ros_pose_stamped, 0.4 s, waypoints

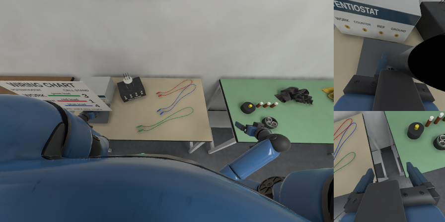R 449 -402 242, 66 5 -75, 8 -100 0, 94. L 409 690 72, 77 15 -62, 19 -98 0, 18. Base. Camera 94 16 882, 47 10 -87, 22 -98 0
right_pose: {position: {x: 0.4491, y: -0.4022, z: 0.2420}, orientation: {x: -0.935, y: -0.037, z: -0.352, w: 0.013}}
right_gripper: {position: 0.0940}
left_pose: {position: {x: 0.4093, y: 0.6903, z: 0.0716}, orientation: {x: -0.895, y: -0.088, z: -0.435, w: 0.041}}
left_gripper: {position: 0.0181}
base: {forward: 0.0000, left: 0.0000, turn_left: 0.000}

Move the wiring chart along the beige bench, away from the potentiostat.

right_pose: {position: {x: 0.4481, y: -0.4037, z: 0.2420}, orientation: {x: -0.935, y: -0.037, z: -0.352, w: 0.014}}
left_pose: {position: {x: 0.4088, y: 0.6783, z: 0.0785}, orientation: {x: -0.912, y: -0.082, z: -0.400, w: 0.034}}
left_gripper: {position: 0.0000}
